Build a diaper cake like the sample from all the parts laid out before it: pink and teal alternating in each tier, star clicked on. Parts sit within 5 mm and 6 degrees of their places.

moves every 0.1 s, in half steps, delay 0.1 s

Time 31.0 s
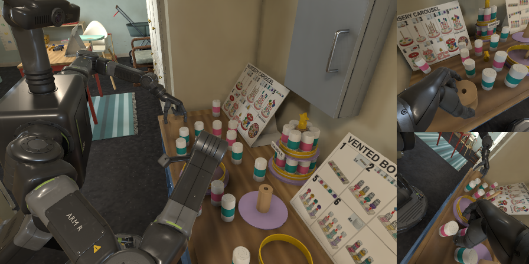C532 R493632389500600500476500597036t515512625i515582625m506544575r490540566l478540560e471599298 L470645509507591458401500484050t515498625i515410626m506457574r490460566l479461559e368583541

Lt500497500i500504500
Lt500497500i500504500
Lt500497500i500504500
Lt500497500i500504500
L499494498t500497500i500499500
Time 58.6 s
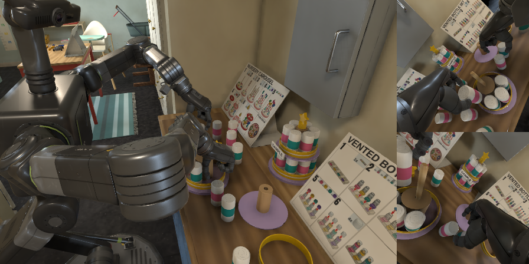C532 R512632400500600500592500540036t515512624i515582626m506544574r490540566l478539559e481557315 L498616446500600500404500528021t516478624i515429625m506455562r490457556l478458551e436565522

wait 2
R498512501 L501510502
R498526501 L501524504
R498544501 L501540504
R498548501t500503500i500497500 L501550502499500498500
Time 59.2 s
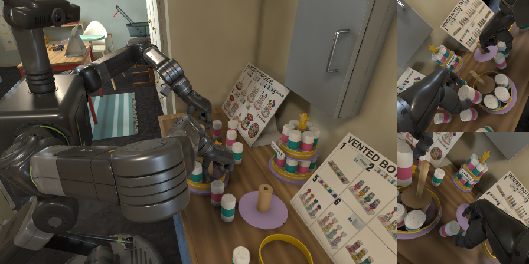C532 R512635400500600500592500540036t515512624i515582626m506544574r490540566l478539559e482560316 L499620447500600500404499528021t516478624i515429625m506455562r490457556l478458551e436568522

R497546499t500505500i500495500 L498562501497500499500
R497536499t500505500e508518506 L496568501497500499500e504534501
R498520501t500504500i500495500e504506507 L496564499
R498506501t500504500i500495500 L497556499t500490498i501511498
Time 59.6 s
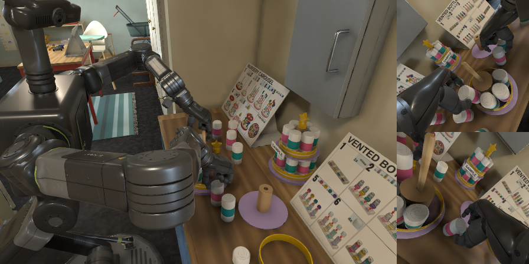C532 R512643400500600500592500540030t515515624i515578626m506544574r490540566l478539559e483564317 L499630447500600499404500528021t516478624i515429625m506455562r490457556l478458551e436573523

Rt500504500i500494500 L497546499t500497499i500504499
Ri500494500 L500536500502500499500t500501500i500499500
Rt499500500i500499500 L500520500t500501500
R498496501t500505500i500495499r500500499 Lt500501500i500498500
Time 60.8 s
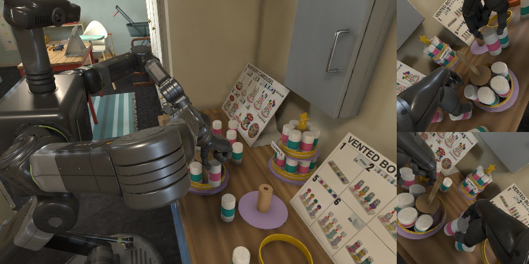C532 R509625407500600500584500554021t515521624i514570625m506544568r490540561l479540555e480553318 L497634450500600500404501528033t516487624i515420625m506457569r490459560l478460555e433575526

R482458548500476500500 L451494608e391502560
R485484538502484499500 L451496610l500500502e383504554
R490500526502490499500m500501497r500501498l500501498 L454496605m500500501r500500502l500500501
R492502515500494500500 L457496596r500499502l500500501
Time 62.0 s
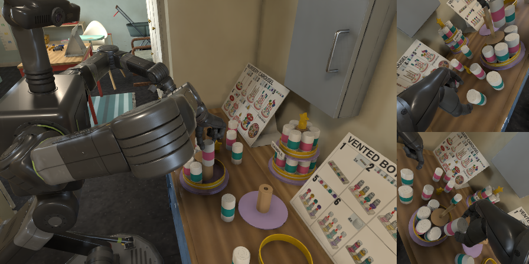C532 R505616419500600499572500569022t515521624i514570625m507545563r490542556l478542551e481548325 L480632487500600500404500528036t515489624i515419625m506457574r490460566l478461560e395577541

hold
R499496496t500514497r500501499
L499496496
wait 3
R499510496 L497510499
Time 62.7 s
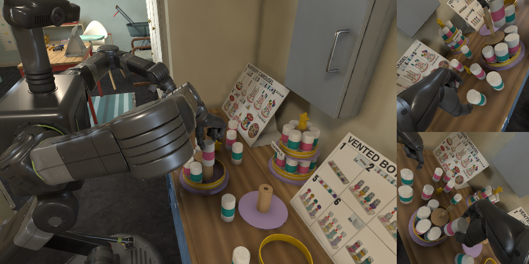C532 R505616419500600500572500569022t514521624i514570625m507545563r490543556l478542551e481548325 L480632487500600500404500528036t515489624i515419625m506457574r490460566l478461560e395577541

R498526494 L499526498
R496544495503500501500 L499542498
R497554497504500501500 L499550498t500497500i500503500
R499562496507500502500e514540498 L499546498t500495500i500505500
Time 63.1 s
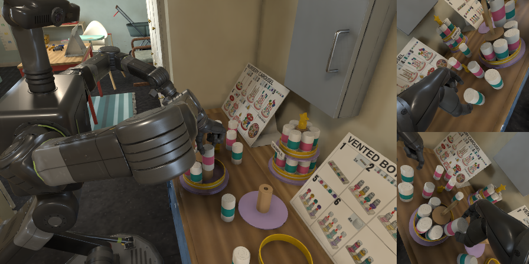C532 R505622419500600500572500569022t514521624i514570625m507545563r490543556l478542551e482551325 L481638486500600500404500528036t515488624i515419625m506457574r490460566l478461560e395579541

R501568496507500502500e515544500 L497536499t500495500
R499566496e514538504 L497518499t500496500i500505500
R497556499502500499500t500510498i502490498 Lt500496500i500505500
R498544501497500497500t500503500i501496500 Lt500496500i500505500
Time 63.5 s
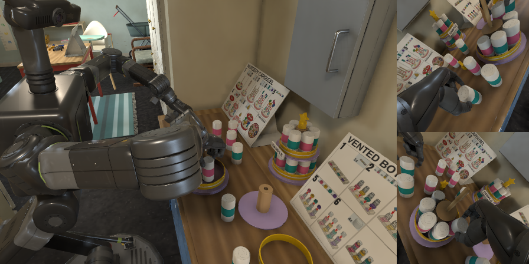C532 R505636418499600504572499569022t514521624i514570625m507545563r490543556l478542551e486560325 L481644487500600500404500528026t515483624i515426625m506457574r490460566l478461560e396581541

R498534501492500496500t500499500i500501500 Lt500496500i500505500
R499518498t500499500 Lt500500499i500501500
R499506498t500499500i499502500 L499496498t500495499i500505499m500500499r500500499l500500499
Rt500498500i500502500 L499482498t501489498i501510498m500500497r500500497l501500497
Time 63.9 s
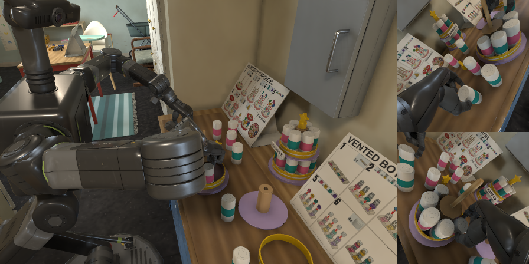C532 R505641419500600500572500569025t514519624i514572625m507545563r490543556l478542551e487563328 L480644487500600500404500528024t515482624i515427626m506457574r490460566l478461560e396581541

R497496499t500497500i500503500 L499462496t501486498i501514497
R497484499 L503436491502504499500m500500497r500500497e504476499
R499470496i500502500m500499503r500498502l500499502 L509418482503510501500t501486498i502514497m500500497r500500497l501500498e512468498
R505456484t501495500i501507500m500499507r500499504 L520412464500520500500m500500497l501500498e533464492
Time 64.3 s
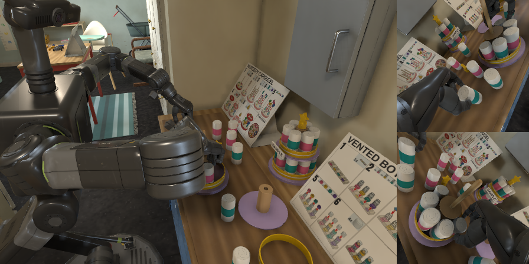C532 R505639419500600500572500569029t514516624i514575625m507544563r490542556l478542551e487561327 L481634485500600500405500530021t515479624i515429625m506456570r490460562l479461556e397577541

R511452467500498500500t501496500m500498507r500497505l501498506 L531418446500530500500m500500497r500500497l500500498
R522464438500496500500m500500506r500499506l501499503 L538428433500538500500m500500497r500500497l500500498
R531482414500494500500m500500505 L543434430500540500500
R539494399500494500500r500500504l501499503e454502416 L546446427500540500500m500500497r500499497l500499498
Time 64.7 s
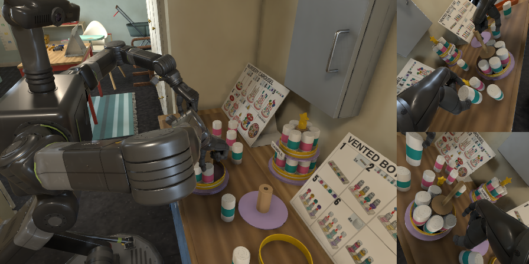C532 R509632408500600500570500571035t515512624i515582625m507543572r490540563l478540556e481558316 L489619474500600500414500551021t515479624i516429625m506456566r490460559l479461554e409571538

R537494400500492500500 L547462422500542500500
R537494404500492500500r500500502 L550480419500542500500
R531494414500494500500r500500501l500500502e459536431 L551494417500540500500m500499498r500499499l500499499e592494447
R525498433500496500500l500500501 L553502416500538500500e591502442
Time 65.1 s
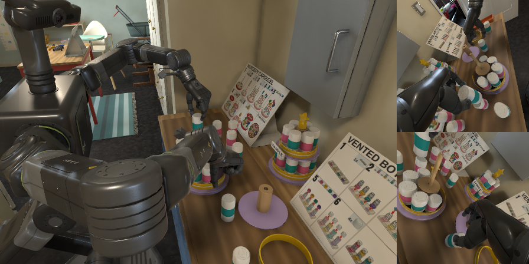C532 R517632390500600500567499574036t515512624i515582625m507543574r490540566l479539559e473561301 L499615459500600500432499573021t515479624i516429625m506456564r490459557l478459552e426569530

R516498453 L548506422499536498500e582506440
R507498477498498501500 L539506437499530498500r499499499l500499499e562508451
L528502455499522498500
L515500474500512500500
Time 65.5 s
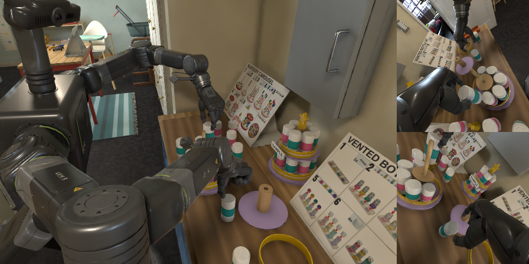C532 R519632384500600500566500575036t515512624i515582625m507543574r490540566l479539559e470564297 L508616446500600501449499586021t515479624i516429625m506455563r490458556l478458551e440570520

L508498485498506501500
hold
L499498498499502498500
hold
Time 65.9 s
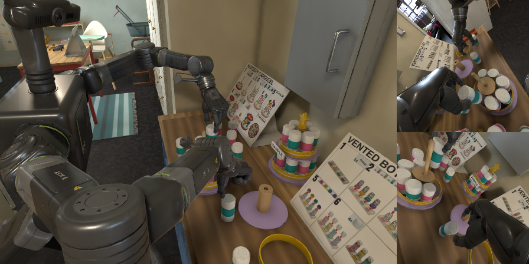C532 R519632384500600500566500575036t515512624i515582625m507543574r490540566l479539559e470564297 L509616444500600500451500587021t515479624i516429625m506455563r490458556l478458551e442571518

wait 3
L497498503
R497498505
L497498505
L497498503
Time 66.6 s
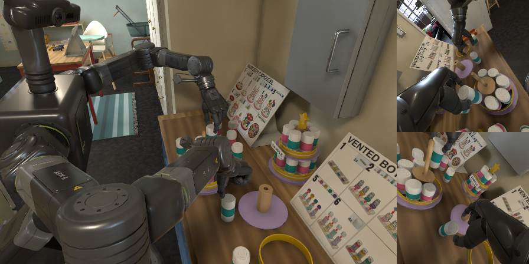C532 R519632384500600500566500575036t515512624i515582625m507543574r490540566l479539559e470564298 L509616444500600500452500588021t515479624i516429625m506455563r490458556l478458551e442571518

hold
hold
L498498501
R498504501 L498504501
R498516501 L501516502
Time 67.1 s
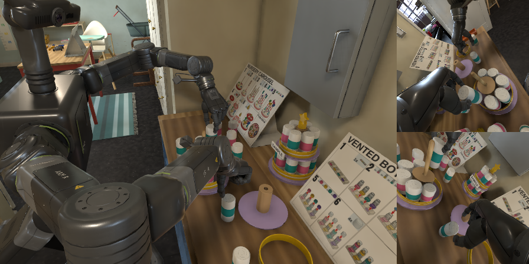C532 R519632384500600500566500575036t515512624i515582625m507543574r490540566l479539559e470564298 L509616444500600500452500588021t515479624i516429625m506455563r490458556l478458551e442571518

R498534501 L501532502
R498546501 L501546502498500501500
R498550501t500505500i500495500 L498558501
R498542501 L499566503498500501500
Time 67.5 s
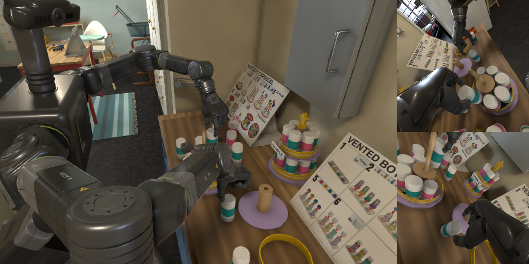C532 R519638384500600500566501575036t515512624i515582625m507543574r490540566l479539559e471566298 L509622444500600500452500588021t515479624i516429625m506455563r490458556l478458551e442574518

R498528501t500505500i500495500 L496568501e504530499
Rt500504500i500495500 L496562501e502526499
Rt500503500i500495500 L498550501t500493499i500507499e500520500
Rt500503500i500495500 L498540501502500499500t500499500i500501500
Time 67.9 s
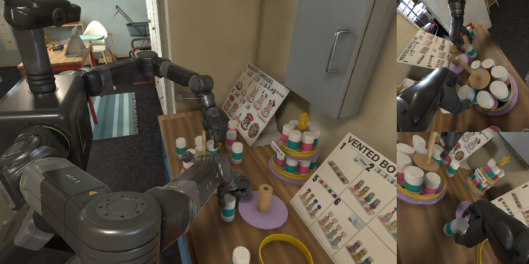C532 R519644384500600500566500575027t515517624i515576625m507543574r490540566l479539559e473569299 L509635444499600499452500588021t515479624i516429625m506455563r490458556l478458551e442580518

Rt500504500i500495500 L498528501t500501500i500499500
Rt500503500i500497500 Lt500502500i500499500
R498490501t501508499i501492499m500500498r500500498l500501498 Lt500502500i500498500
R496474501t501513498i502487497m500500497r500500497l501500497 Lt500502500i500498500
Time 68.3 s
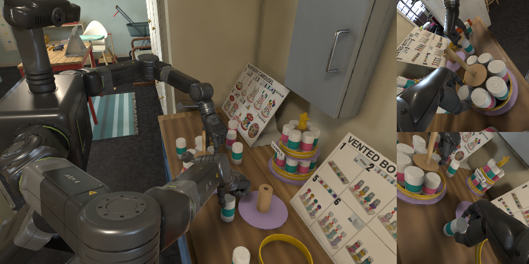C532 R519644384500600500566500575024t515519624i515573626m507543574r490540566l479539559e473569299 L509641444499600500452500588025t515481624i515427625m506455563r490458556l478458551e443583518

R499456515502494499500t501514498m500500497l501500497 L498490501t500502500i500497500
R501442535502484499500t501516497i501485496m500500497r500500497l501501497 L498476501m500500501r500500501l500500501
R504438560500472500500i501486497m500500497r500500497l501500498e526468542 L494460508499496498500t500504500i500495500m500501506r500500503l501502503
R506436578498466501500m500500497l500500498e534464554 L487450525499490498500t500505500i500494500m500502507r500501503l501503504
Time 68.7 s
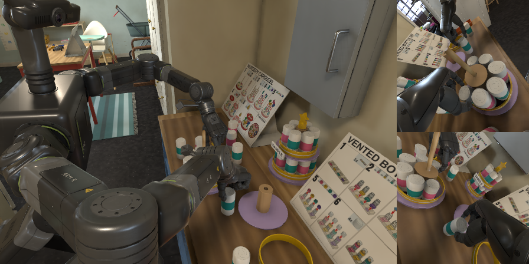C532 R520636388500600501561500579021t515520624i515571625m507543570r490540562l479540556e474565302 L509639444499600500452500588028t515483624i515424625m506455563r490458556l478458551e442581518

R507436588500462500500m500500497r500500497l500500498 L477456547500480500500m500501507r500502506l500501503
R506436591500460500500 L467472569500470500500m500500506r500500504l500500502
R503438589500460500500t501514497m500500497r500501497l500501498 L461488582500466500500r500500503l500500502
R501440588500460500500 L460494584500464500500r500500502e423484554
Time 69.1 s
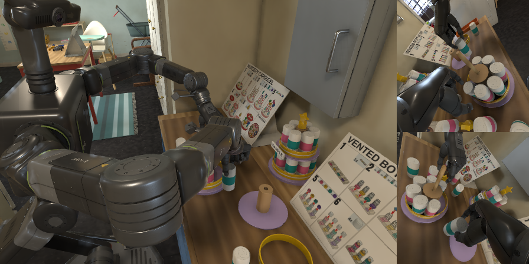C532 R521625403500600500542500591021t515521624i515571625m507543567r490540559l479540553e480561311 L506632452500600500442500581035t515488624i515419625m506457571r490460562l478460555e435577524

R493450582502460499500 L466496570500470500500r500500502l500500502
R479466574502462499500m500501498r500501499l500501499 L474496550500478500500m500500501r500500502l501500502
R468484558502468499500e522502548 L484498528500488500500r500500502
R467496540500476500500 Ll501500501
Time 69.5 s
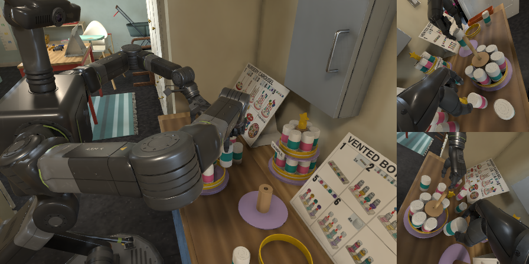C532 R519616421500600500513500599021t515521624i515571625m507544564r490541557l478541552e487562327 L499632467500600500425501567035t515488624i515419625m506457574r490459564l478460558e421575533

R471500522499484498500m500501499r500501499l500501499 Ll500500501
R478502511500490500500 L499496498r500500501
R487500504502494499500
Ll501501501
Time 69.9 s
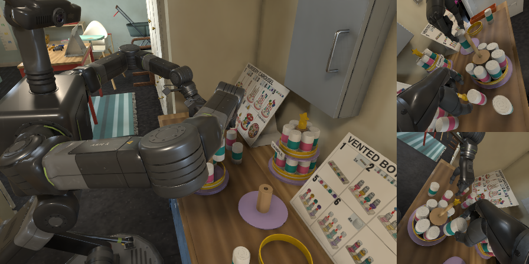C532 R514616425500600500502500600022t515521624i515571625m507545562r490542556l478542551e488562329 L498632468500600500425500566035t515488624i515419625m506457574r490459566l478460559e421575534

hold
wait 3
R501498496 L499498496
hold
R499498496
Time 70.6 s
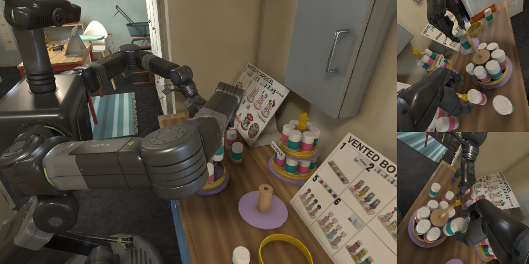C532 R514616425500600500502500600022t515521624i515571625m507545562r490542556l478542551e488562329 L498632467500600500425500566035t515488624i515419625m506457574r490460566l479461560e421575533

hold
hold
hold
R499510496 L497512499
R498524494 L499526498
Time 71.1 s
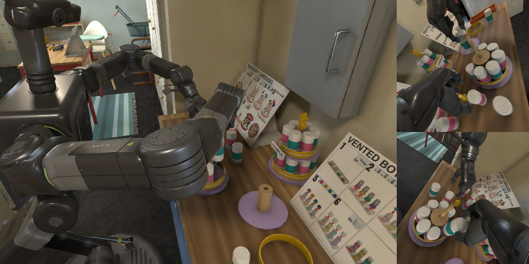C532 R514617425500600500502500600022t515521624i515571625m507545562r490542556l478542551e488563329 L498632467500600500425500566035t515488624i515419625m506457574r490460566l479461560e421576533

R498544494501500502500 L497544499
R499552496501500504500 L499548498t500497500i500503500
R499564498504500505500e507532502 L497548499t500495500i500505500
R499568498504500505500 L499534498
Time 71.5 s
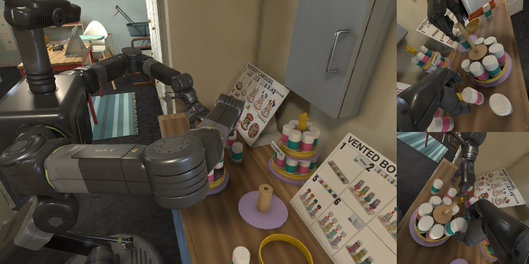C532 R514627425498600501502499600022t515521624i515571625m507545562r490542556l478542551e489568328 L498641467500600500425500566032t515486624i515421626m506457574r490460566l479461560e422580533

R499564498 L497518499t500496500i500505500
R497556499t501510498i501489498r499501500 L497506499t500496500i500505500
R498544501498500494500t500504499i500496499r500501500 Lt500496500i500505500
R496534501496500493500t500499500i500501500r500499500 Lt500496500i500505500
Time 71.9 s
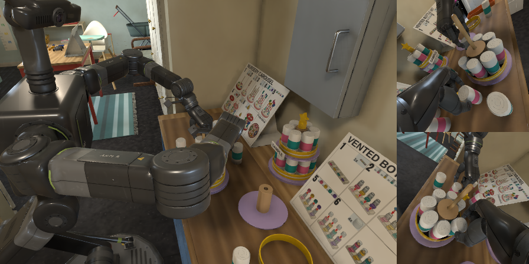C532 R514638425496600502502498600022t515521624i515571625m507545562r490542556l478542551e490573329 L498644467500600500425500566025t515482624i515426626m506457574r490460566l479461560e422581533

R497518499496500493500t500499500r500499500 Lt500499500i500502500
R497506499t500499500i500502500 L497496499t500494499i500506499m500500499r500500499l500500499
Rt500498500i500502500 L499482498t501488498i501512498m500500497r500500497l500500497
R497496499t500497500i500503500 L499464498t501485497i502514496l501500497
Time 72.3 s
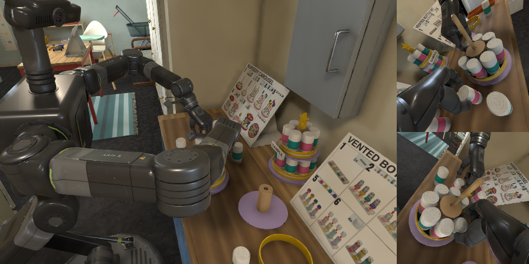C532 R514641425500600500502500600026t515518624i515574625m507545562r490542556l478542551e490574330 L498643467500600500425500566023t515480624i515428626m507457573r490460565l479461559e422581533

R499482498 L506436494500502500500m500500497r500500497e503468497
R501466496500502500500i500503500m500499504r500500502l500499501 L515418487500508500500t501484497i502515497m500500497r500500497l501499497
R512454486501508502500t500495500i500506500m500499506r500499506l501497503 L534410474500518500500m500500497
R528452470501514504500l501498506 L549416463501528502500m500500497r500500497l500500498
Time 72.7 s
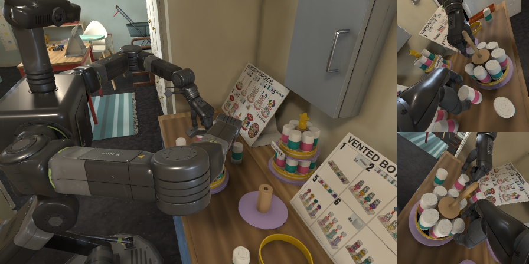C532 R514636424500600500504500600031t515515624i515578625m507544566r490541558l478541552e489572329 L501630465500600500428500570021t515479624i516429625m507457569r490460561l479460555e425575531

R551466450504524507500m500500506l500499503e488488468 L561420453501536502500m500500497r500500497l500500498
R567482434505532509500m500500506r500500502l500500502 L563428446500540500500
R575492426504538511500r500500502l500500502 L553442437499540498500m500500497r500499497l500499498
R576492423504538511500r500500502 L538458427499538498500e570492431
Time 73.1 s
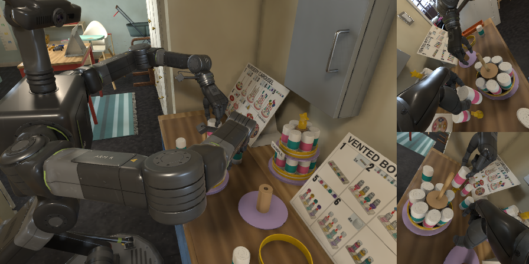C532 R527632413494600503523499597036t515512624i515581625m507544573r490541563l478540556e487571322 L514616456500600500449500586021t515479624i516430626m507457566r490460558l479460553e439572521

R575492426503538510500r500500502 L516482419502536499500e561498434
R573492426503538510500r500500502l500500502 L503500417502534499500m500499498r500499499l500499499e550500440
R570492431503536510500m500499501 L494512428500528500500
R565494435502534508500 L492510448499520498500
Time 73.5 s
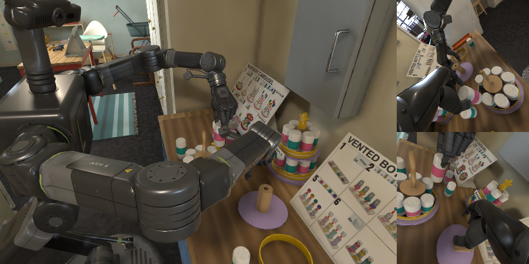C532 R541631399488599507547499588036t515512624i515581625m507544574r490541565l478540559e485572317 L516615440500600501470499595021t515479624i516430626m507456563r490458557l478459551e450572509

R551494450502526506500 L492506469499512498500t502485497m500499499r499499499
R533494466501518504500 L495502483499506498500
R515496487l501499501 L496500493498504501500
R503498497500504500500
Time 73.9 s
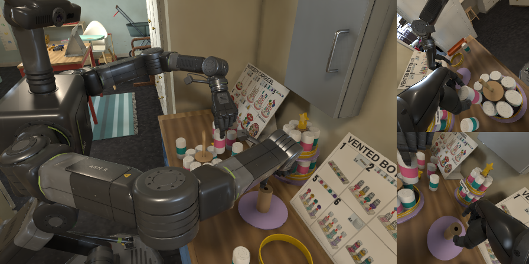C532 R550630391486598511559500581036t515512624i515581625m507543575r490541566l478539559e485573316 L515616435500600500476500597022t515479624i516430626m507455562r490458556l478459551e452573507

L498498501
hold
hold
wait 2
R497496503 L497498503
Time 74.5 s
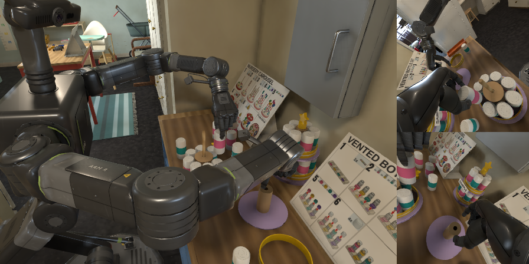C532 R550630391486598511559500581036t515512624i515581625m507543575r490541566l479539560e485573316 L516616435500600500476500597022t515479624i516430626m507455562r490458556l478459551e452574506

hold
L497498503
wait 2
L495500504499500496500t502483496i501516495l500499500
L491502505498500494500i501517495
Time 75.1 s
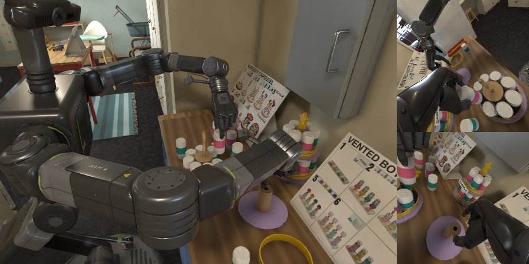C532 R550630392486598511559500581036t515512624i515581625m507543575r490541566l479539560e485573316 L515616435500600500476500597022t515479624i516430626m507455562r490458556l478459551e452574507

L491514505
R497500503 L494528502
R496512501 L498546501501500502500
R498526501e504508505 L500558500499500504500
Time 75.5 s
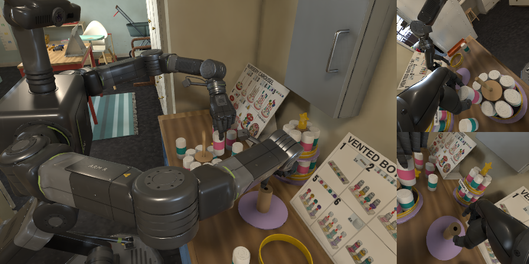C532 R549631392486598511559500581036t515512624i515581625m507543575r490541566l479539560e485573316 L515620436502600499476501597021t516479624i514430625m507455562r489458556l478458551e451577509

R498540501e504512507 L498564501e505530496
R499546503t500503500i500497500 L498562501499500503500e503528497
R496544501t500505500i500495500 L499550503
R496536499i500495500 L499542503t500483496i503517496
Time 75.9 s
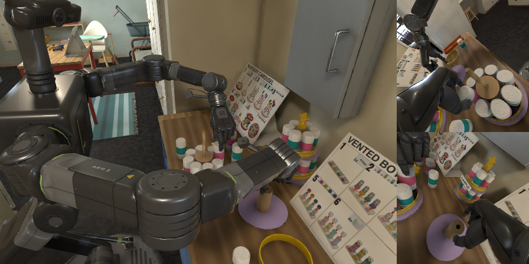C532 R549639392486598511559500581034t515513624i515580625m507543575r490541566l479539560e485577317 L515633436499600499476501597021t516479624i514430625m507455562r489458556l478458551e451583508

R498518501t500504500i500495500 L503530503500500500500
Rt500504500i500495500 L507524502t500487497i502513497
Rt500504500i500495500 L507522502t500496499i500505499
Rt500504500i500495500 L505526503t500501500i499500500
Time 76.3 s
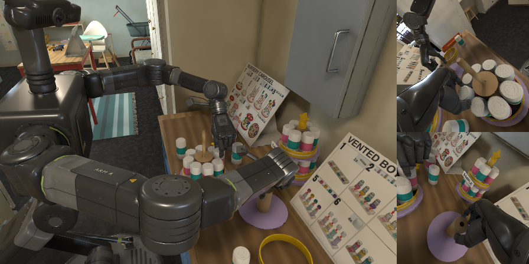C532 R549643392486598511559500581025t515518624i515574626m507543574r490541566l479539560e486578317 L516638436499600499476501597021t515479624i515429625m507455562r489458556l478458551e452585507

Rt500504500i500499500 L501524504t501502501i500499500
R498496501t501505500i501494499m500500499l500500499 Lt500503501i500499500
R498484501t501511498i502487497m500500497r500500497l500500498 L496520506t500504501i500499500
R497464503t501516496i502481495l501500497 L496518506t500505501
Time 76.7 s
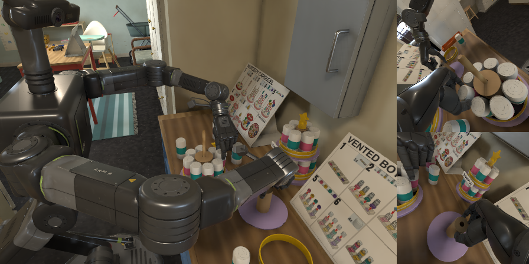C532 R549642392486598511559500581023t515520625i515573626m507543574r490541566l479539559e486578317 L517638436499600499476501597024t516479624i514426626m507455562r489458556l478458551e452586506

R485436511500506500500i502483496m500500497r500500497 L496504506t500506501i500500499
R468416519498514501500t501518496i502482496m500500497r500500497l501501497 L494488508498498501500t500507501i500500499
R450402527498520501500m500500497r500500497e479424481 L495470525498492501500t500513501i501492500m500501505r500502503l500500502
R441398532500522500500m500500497r500500497l500500498e474416483 L497456549497484499500t499513500i501493500m500501506r500502506l501502505e476474535
